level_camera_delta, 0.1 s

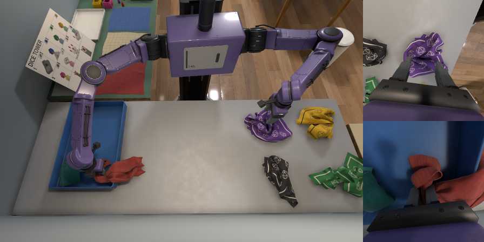R -409 951 164, 0 99 -11, 100 0 0, 16. L 407 825 408, 0 100 0, 5 0 100, 61. Base. Camera 1757, -1 91 42, 100 1 0

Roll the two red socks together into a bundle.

R500500500500500500497 L500500500 B500500500
